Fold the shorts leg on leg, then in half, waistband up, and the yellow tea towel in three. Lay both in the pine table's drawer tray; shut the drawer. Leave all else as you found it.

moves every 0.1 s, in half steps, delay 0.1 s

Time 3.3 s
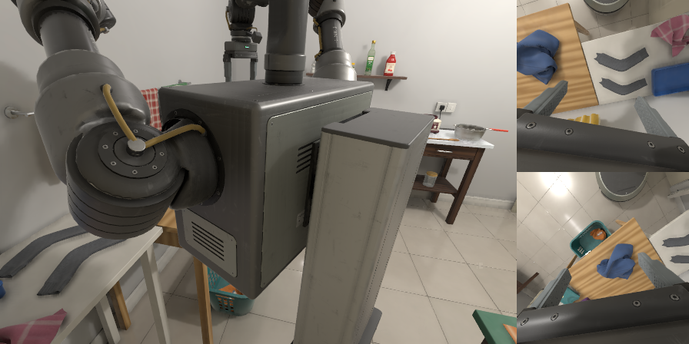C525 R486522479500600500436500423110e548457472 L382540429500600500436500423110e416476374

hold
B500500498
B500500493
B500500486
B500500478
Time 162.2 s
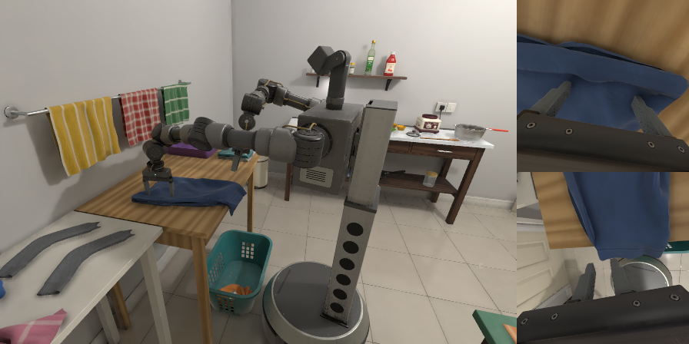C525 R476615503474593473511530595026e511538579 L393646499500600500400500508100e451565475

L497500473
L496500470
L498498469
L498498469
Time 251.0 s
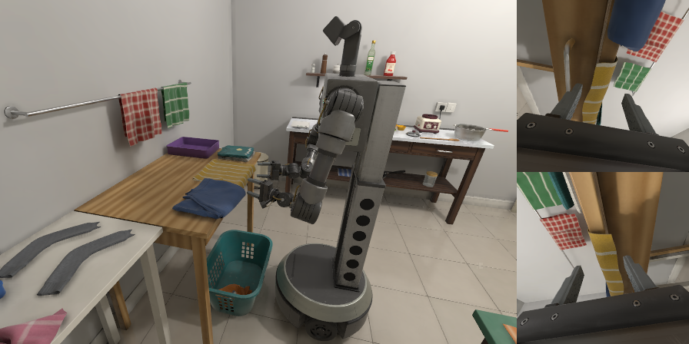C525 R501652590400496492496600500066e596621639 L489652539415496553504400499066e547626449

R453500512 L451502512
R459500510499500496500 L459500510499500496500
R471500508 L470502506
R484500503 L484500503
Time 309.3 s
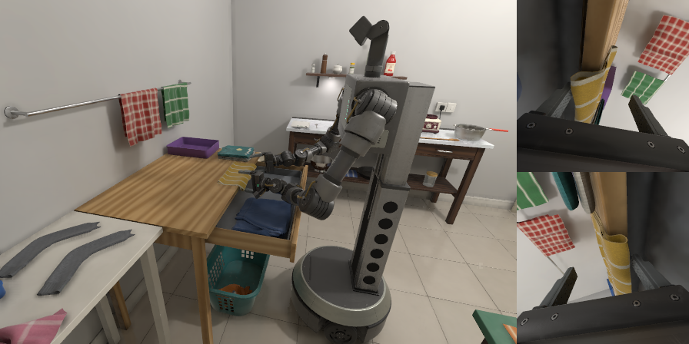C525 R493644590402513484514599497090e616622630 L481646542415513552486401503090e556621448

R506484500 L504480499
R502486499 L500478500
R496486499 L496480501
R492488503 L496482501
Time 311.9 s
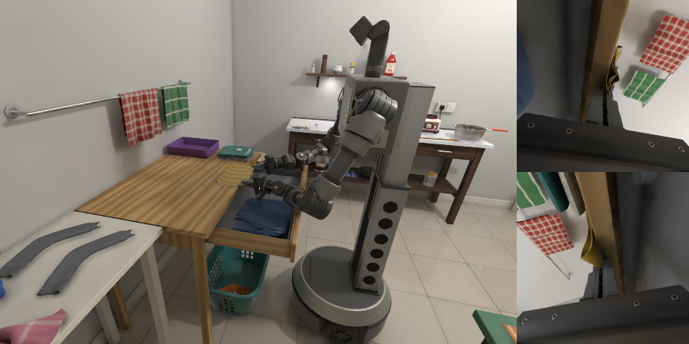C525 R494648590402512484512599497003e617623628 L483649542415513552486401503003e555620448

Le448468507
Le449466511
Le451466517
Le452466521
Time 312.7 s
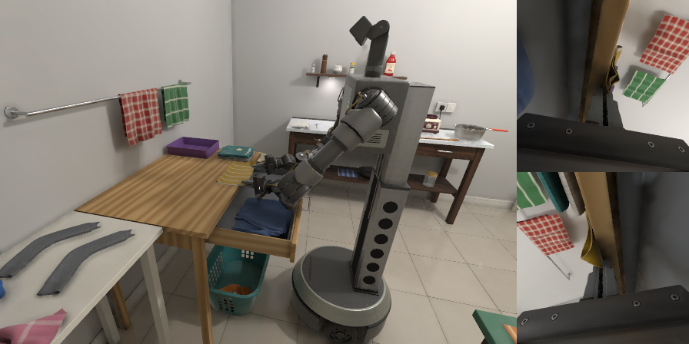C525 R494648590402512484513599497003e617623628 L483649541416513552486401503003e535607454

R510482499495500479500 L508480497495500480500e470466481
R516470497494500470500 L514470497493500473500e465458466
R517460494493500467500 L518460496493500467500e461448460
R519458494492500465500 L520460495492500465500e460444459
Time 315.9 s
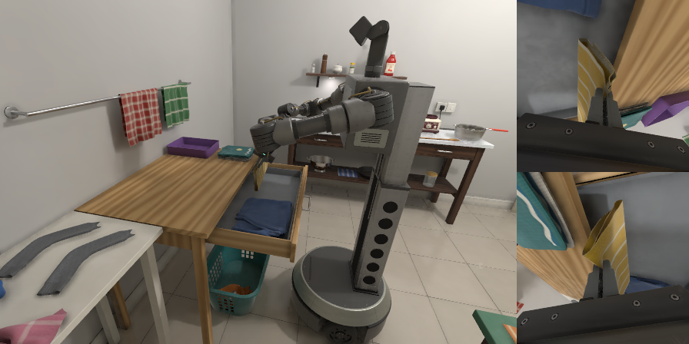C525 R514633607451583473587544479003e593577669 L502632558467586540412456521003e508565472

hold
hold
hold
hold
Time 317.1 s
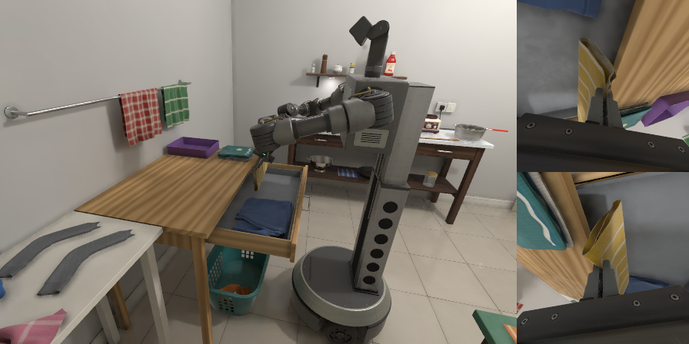C525 R514633607452583473587544479003e592577669 L502632558467586540412456521003e508565472

hold
hold
hold
hold
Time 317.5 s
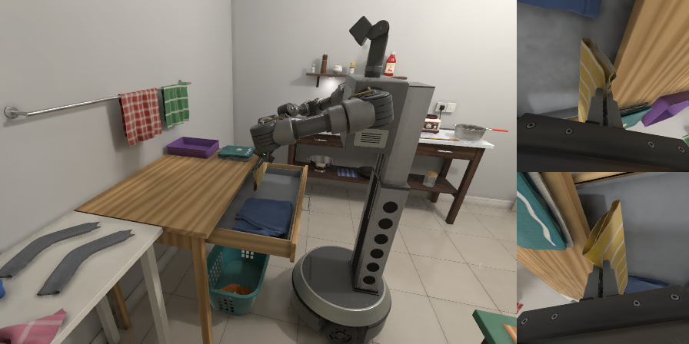C525 R514633607452583473587544479003e592577669 L502632558467586540412456521003e508565472

hold
hold
hold
hold
R502508499501500502500 L502508499501500502500
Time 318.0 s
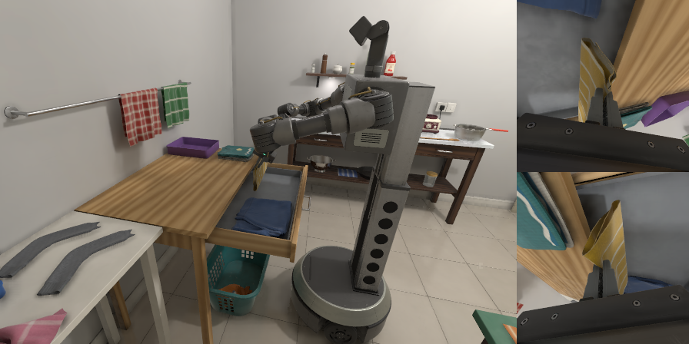C525 R514633607452583473587544479003e592577669 L502632558467586540412456521003e508565472

R504516499501500504500 L504518499501500504500
R508528499502500506500 L509528497502500506500
R514534497503500508500 L513534495503500508500
R518536496503500509500 L518536496501500508500
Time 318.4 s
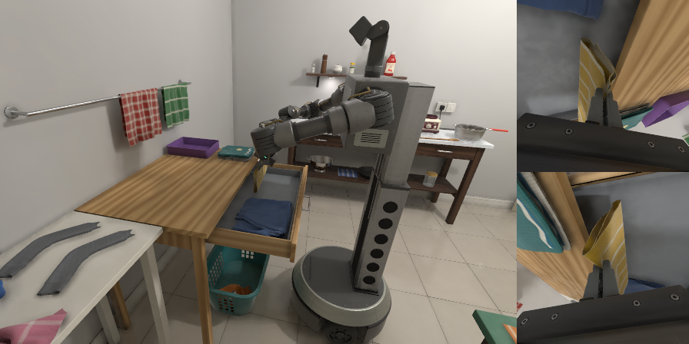C525 R515637607449582474586547479003e595579669 L503636558464584540414453520003e509568471

R523534494501500508500 L521536495501500508500
R527532493501500508500 L528532495503500508500
R532528493502500506500 L531528492503500508500
R533524491502500506500 L535524490502500506500e509522497
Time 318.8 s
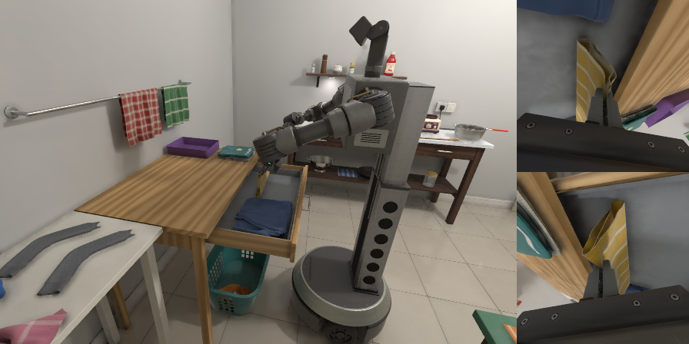C525 R520644606445579474583552480003e602583669 L508643557459581541417448520003e512575470

R535522490502500506500 L535522490502500506500e508518499
R535524490500500506500 L535524490501500504500
R535526492 L533526493501500504500
R533528491500500500500 L533528491500500500500
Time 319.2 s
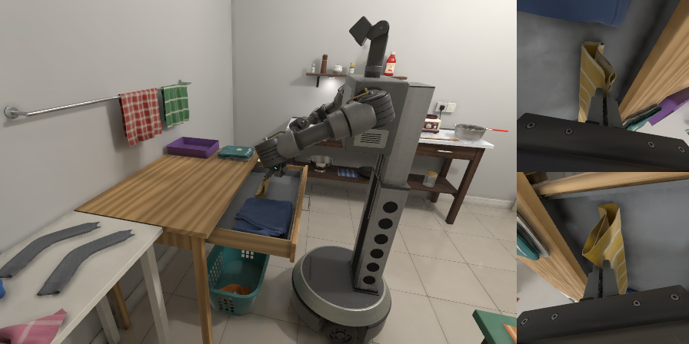C525 R526648604442578475581555481003e610586669 L514647556457580542418445519003e514579469

R531530492499500496500 L533530491499500496500
R531532492497500492500 L533532491497502492500
R533532493499500492500 L532532493497500491500
R533532493499500492500 L532532493499500490500
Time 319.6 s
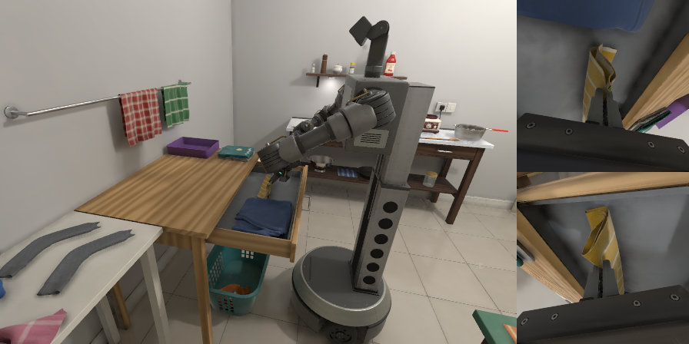C525 R532654603443578475582553480003e615589668 L521653554458581542418447520003e516584469

R531534492497500491500 L532532493499500490500
R529534492495500487500 L531534492498500488500
R531536492496500482500 L531536492497500484500e509512501
R531538492494500477500 L528538490494500477500
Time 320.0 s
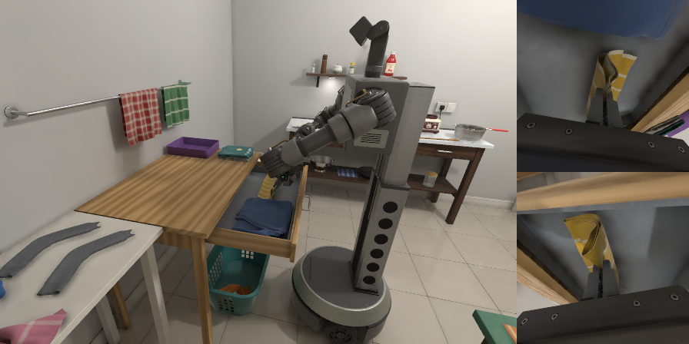C525 R539661601450582473586546479003e617590667 L528661552465584540413454520003e519588468

R529538492492500471500 L529538492492500471500
R523530494495500472500 L525530493493500473500
R520522495497500478500 L520522495495500479500
R512512498498500488500
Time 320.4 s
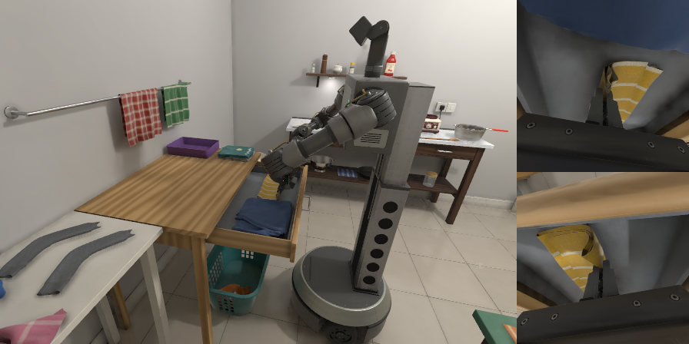C525 R545668600465589470593529478003e612591666 L533668551480591536407471522003e520590468

L506504498
L502500499
hold
hold
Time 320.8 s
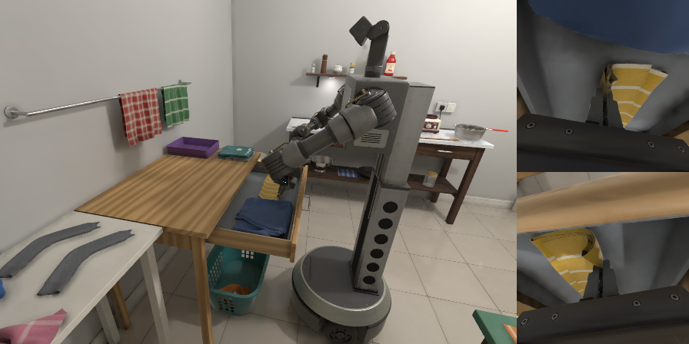C525 R546669600468590469594526478003e611592665 L534669551483592536406474522003e520591468

hold
R500500500500500500525 L500500500500500500525
hold
R500500500
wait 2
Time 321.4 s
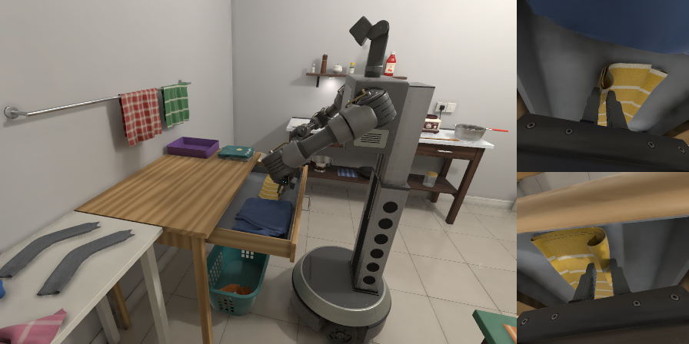C525 R546669600468589469594526478023e611592665 L534669551483592536406474522012e520591468

hold
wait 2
R506498498498500494500 L506500498497500492500
R515496495497500484500 L514498497497500484500
R527492493493500475500 L527492493493500475500
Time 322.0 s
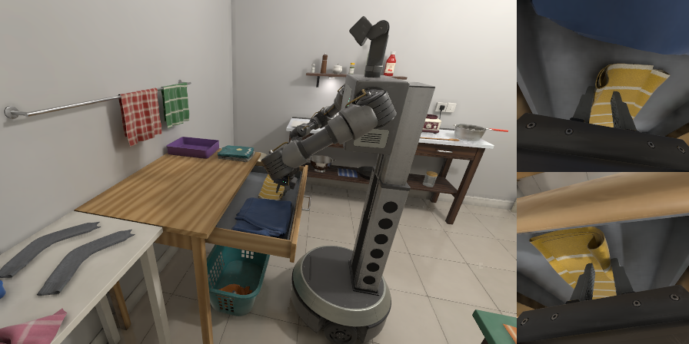C525 R546669600469590469594525477028e610591665 L535669551484592535406476522028e520591469

R537486490492500471500 L537484490492500471500
R535472492494500477500 L535470490494500477500
R528458495 L527458493
R520446495 L520446495
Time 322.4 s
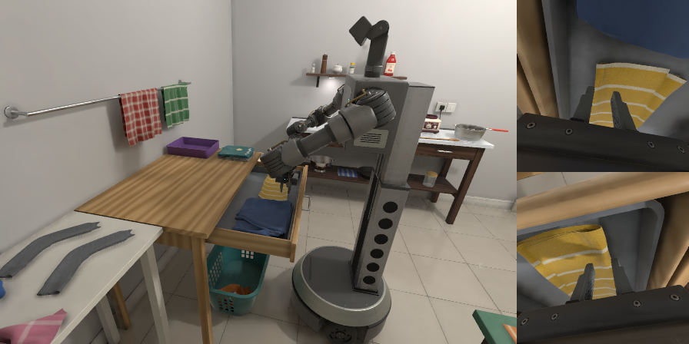C525 R553665598485592465597507476028e605589666 L541665549501595531403494523028e519589470

R515442495501498504500 L512440498501500504500
R511440494499498511500 L505438496504500507500e480462509
R511442494498498513500 L502440493505502509500e479458505
R510442492497498516500 L501440489506502511500e474448505
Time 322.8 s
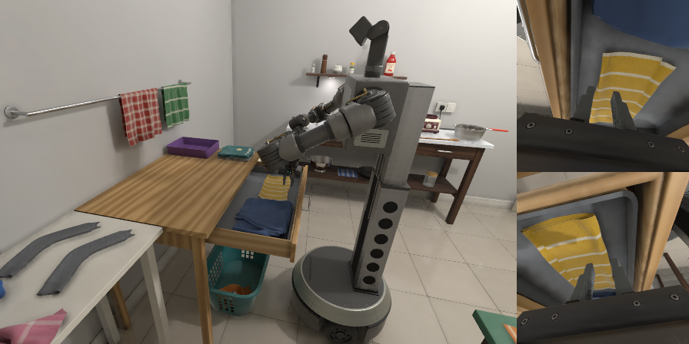C525 R556653597481592464597511477028e606584669 L543653548499594533403490523028e516583471

R509444489497498516500 L500440487506500511500e468436507
R511446488497500516500 L498440482507500508500e466418505
R511448488497500516500 L495442479507502508500e470420500
R510448486497498516500 L493444475505502509500
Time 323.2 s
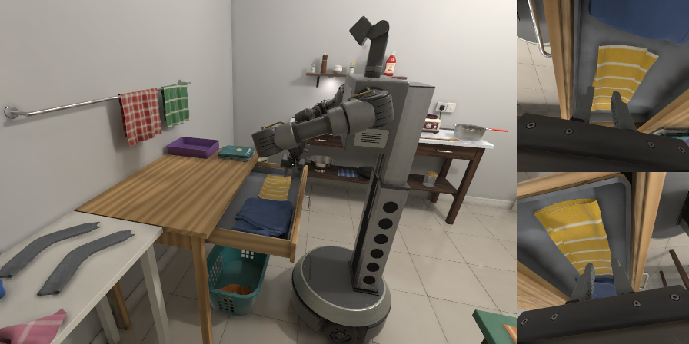C525 R557643595473589463595520478028e610579673 L543642546493593537404484523028e510571472

R509452484497498516500e512472515 L493446475505500509500e482440496
R507460485496498514500e496452520 L495456479504500507500e486442496
R505472490499498509500e484436522 L494468483504500505500e487452500
R501486497499500504500e486452515 L497484491e494472500
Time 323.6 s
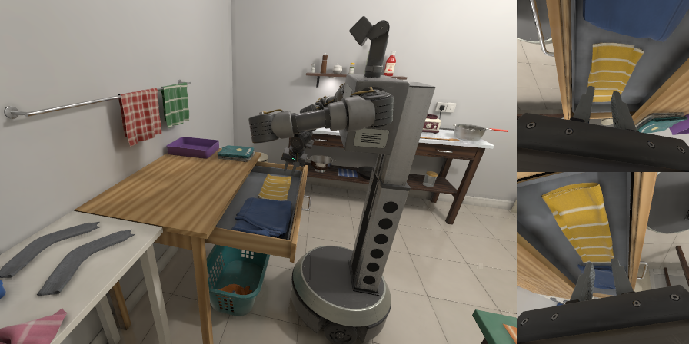C525 R560633592464584461593530478028e612573676 L542631541487590541405477522028e506558472

R500496500 L499494496
hold
hold
hold
R513510494496498506486
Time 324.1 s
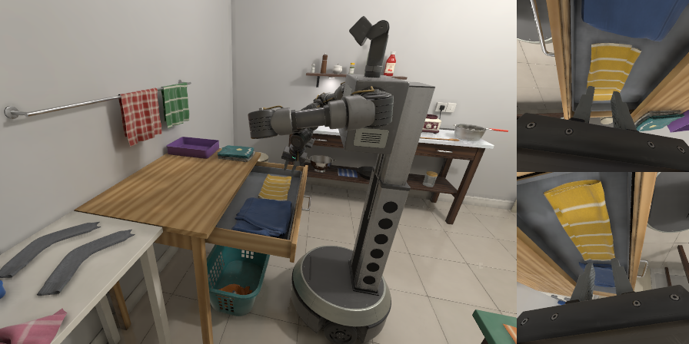C525 R560632592463584461593531478028e610567678 L542629540487590542406476522028e505554471

R526524485494496513500
R541536478492494520500
R549542470489492525500
R552544467489492529500
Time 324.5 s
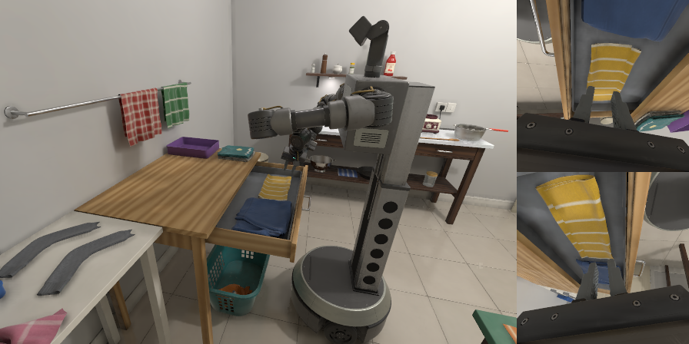C525 R564636589458580457591536479014e620570678 L542629540487590542406476522028e505554471

R551544464493492534500
R549542458496492537500
R547538452496492537500
R542532450498492539500
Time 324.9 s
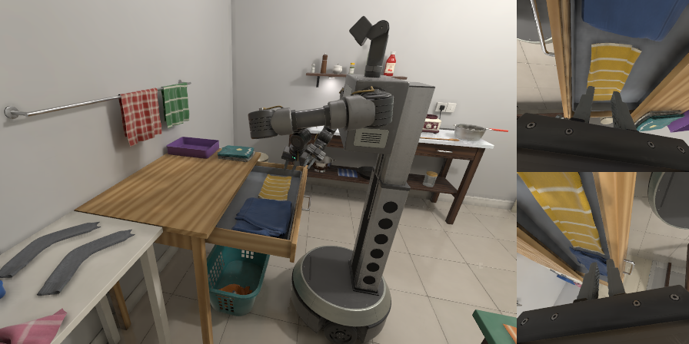C525 R574645582445567449582554482014e639579673 L542629540487590542406476522028e505554471

R531532449498492539500
R515534452500494538500
R500538458502496537500
R491538463506500536500e515562444
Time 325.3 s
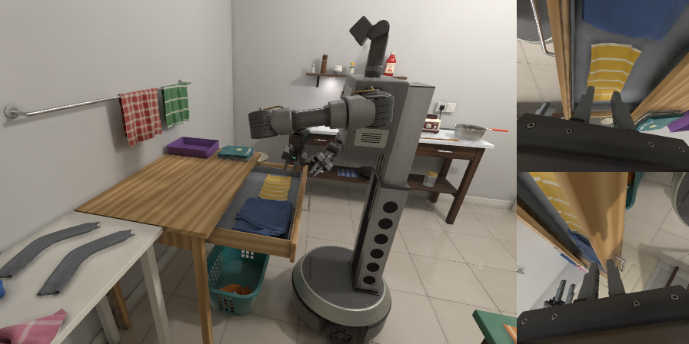C525 R580652573433550445566573485014e650591663 L542629540487590542406476522028e505554471

R487542462508500535500
R487542462508500535500
R488540464508500535500
R484536465510502535500
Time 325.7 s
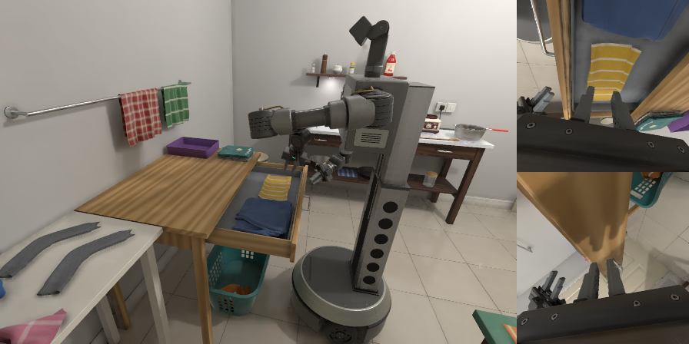C525 R578660565422534447546588489014e653604652 L542629540487590541406476522028e505554471

R476532468512504534500
R473524471510506530500
R474516479508504525500
R482510489505504515500
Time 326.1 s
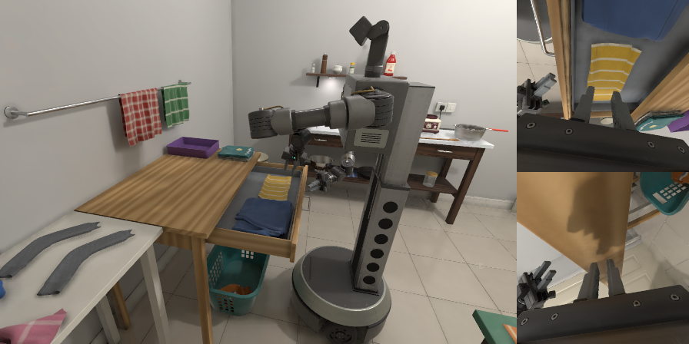C525 R574666559415518450523597494014e653614638 L542629540487590541406476522028e505554471

hold
R500502500500500500500
hold
hold
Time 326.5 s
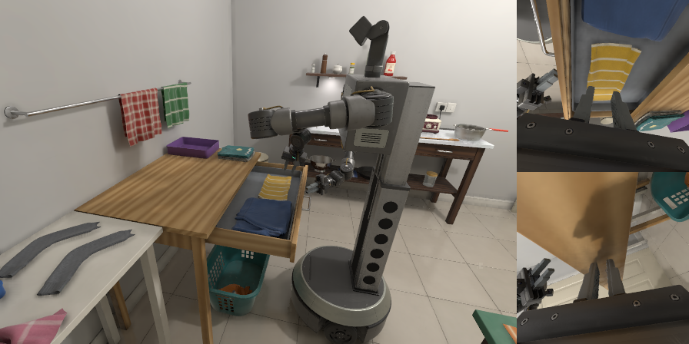C525 R572668557413513452517599496014e652617634 L542629540487590542406476522028e505554471

R488498502500502500500
R474498505501504502500
R458500508501506504500
R436500511501508504500
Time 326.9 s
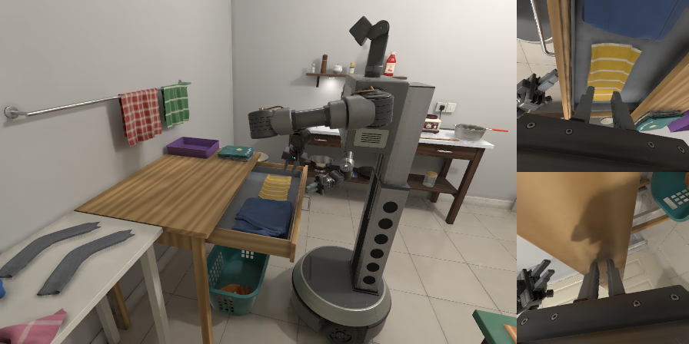C525 R571668558413513452517599496014e652617634 L542629540487590541406476522028e505554471

R422500514503510503500
R420500515503510503500
R424500511503510503500
R425498511503510503500
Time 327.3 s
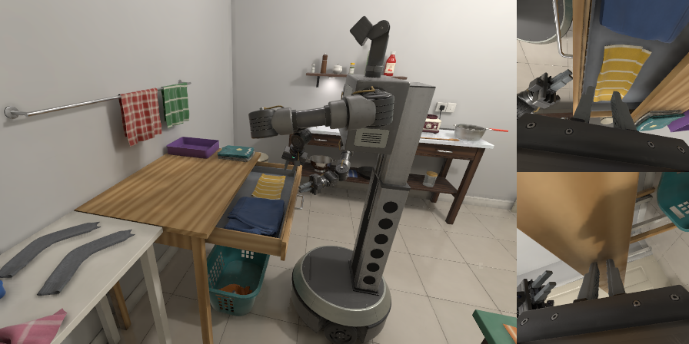C525 R561668560410510457513599497014e648619631 L542629540487590541406476522028e505554471

R425498509503510503500
R425498509501510504500
R422498508501510502500
R424498507503510501500
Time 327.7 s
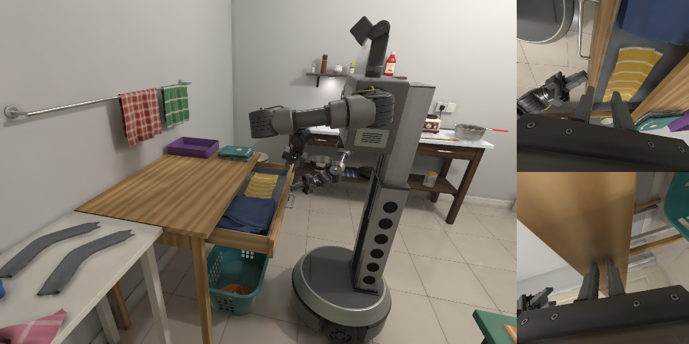C525 R549668563407508464510599497014e642622628 L542629540487590541406476522028e505554472

R424498505503510501500
R424498505503510503500
R423498503501510504500
R423498503501508502500e449514475
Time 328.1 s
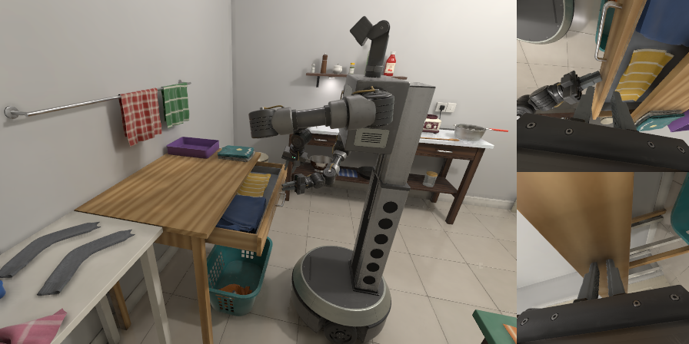C525 R537668566404507472507600498014e637625623 L542629540487590541406476522028e505554472

R424498505503510501500e447512476
R425498509503510501500
R425498511503510503500
R425498511501510504500
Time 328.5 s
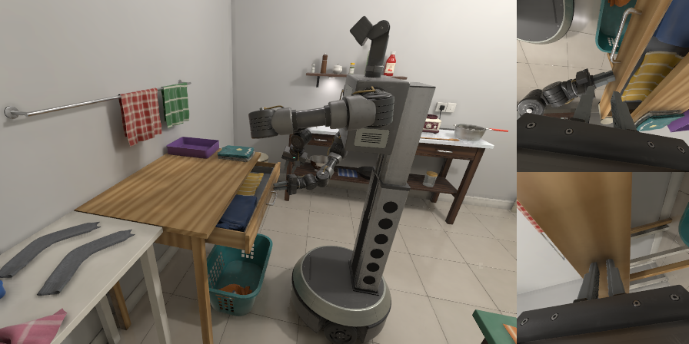C525 R525668567402505479505600498014e629628617 L542629540487590541406476522028e505554471

R425498511501510502500
R425498511501510502500
R425498511503508501500
R426498513501508502500
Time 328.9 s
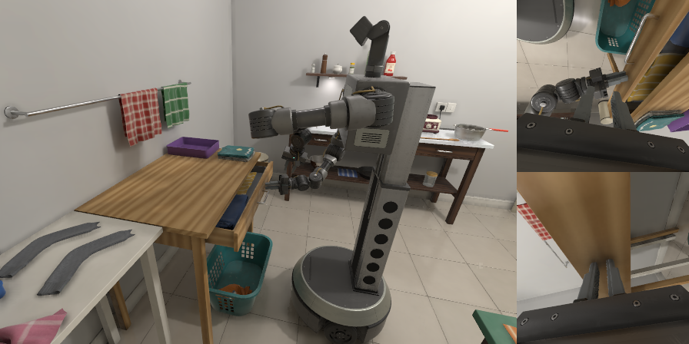C525 R514668569401503485503600499014e621629611 L542629540487590541406476522028e505554471

R427498510500508500500
R427498510500508500500
R425498511501506502500
R426498513501506502500
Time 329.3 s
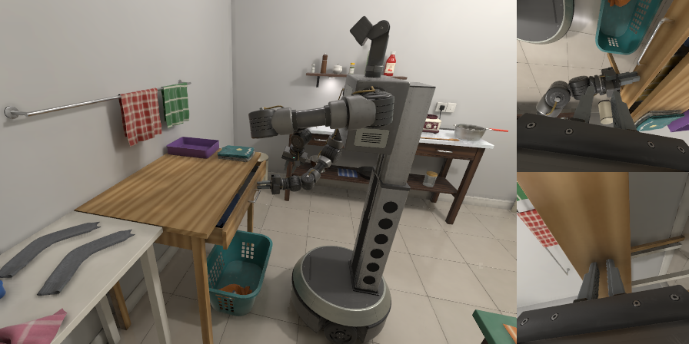C525 R501668572400501492502600499014e613630605 L542629540487590541406476522028e505554472

R426498513500508500500
R430498511500508500500
R439498508
R453498505500502500500
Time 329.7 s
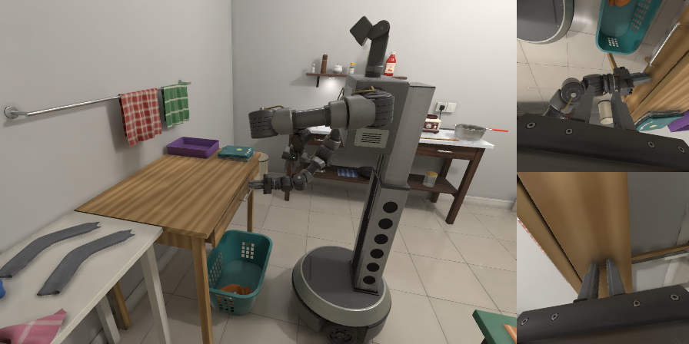C525 R489668574400500498500600499015e603629598 L542629540487590541406476522028e505554472

R469498502
R480498498
hold
hold
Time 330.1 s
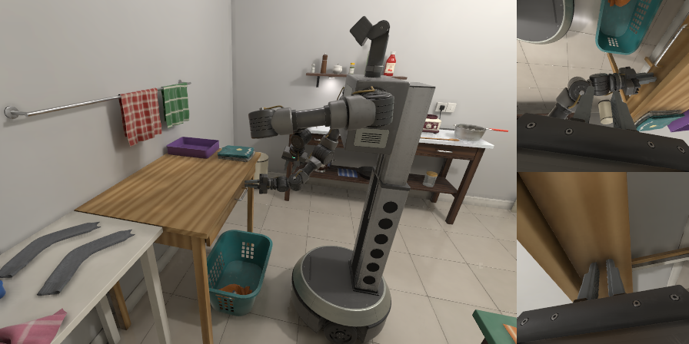C525 R485668575400500499500600499014e598628596 L542629540487590541406476522028e505554471

R478498499
R471498502
R465498503
R465498503
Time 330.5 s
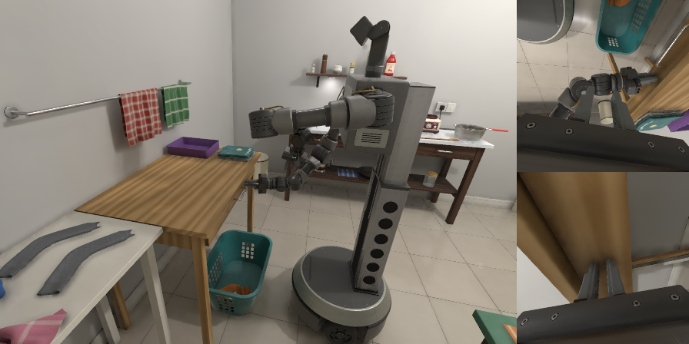C525 R483668576400500499500600499014e597627595 L542629540487590541406476522028e505554471

R467498503
R469498502
R475498500
hold
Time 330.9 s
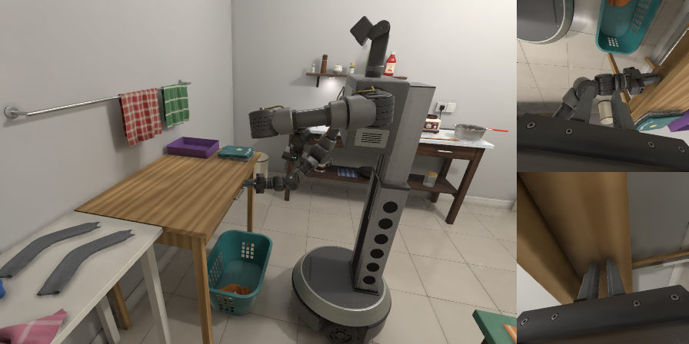C525 R480668576400500499500600499014e594626594 L542629540487590541406476522028e505554471

hold
hold
R491496499502500499540
R509496495502500499540
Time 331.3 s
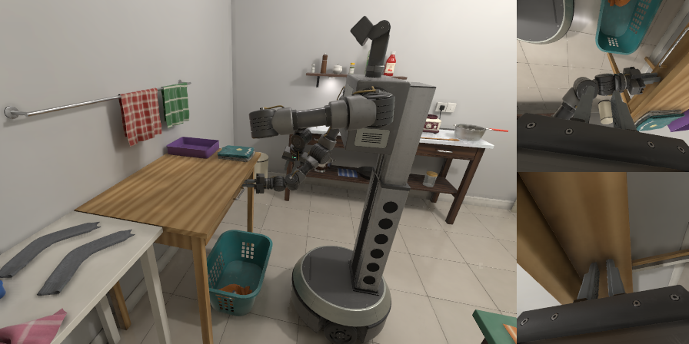C525 R480668576400500499500600499014e594626594 L542629540487590542406476522028e505554471

R535496492500498500540
R565496492500498500540
R582492493499496498528
R583490495499494496500
